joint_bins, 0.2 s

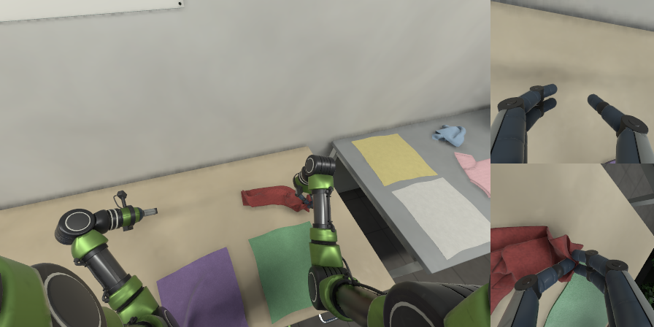R joints 3 9 104 14 -102 129, 496 -262 843, -24 -31 -92, -57 -72 39, 0, tips 0 -5 141, 12 8 144, -12 8 144. L joints 45 -7 125 58 -111 76, 419 371 900, 46 0 -89, 23 -97 12, 45, tips 0 32 146, 12 -31 147, -12 -31 146. Torso joints 599. Base. Head 0 52. Camera 108 0 1598, 62 0 -78, 0 -100 0

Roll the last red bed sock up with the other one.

117 139 113 112 121 134 1 128 128 128 128 128 128 128 127 127 128 128 128 128 128 128 91 128 128 128 128 128 128 128 128 128 128 128 128 128 128 128
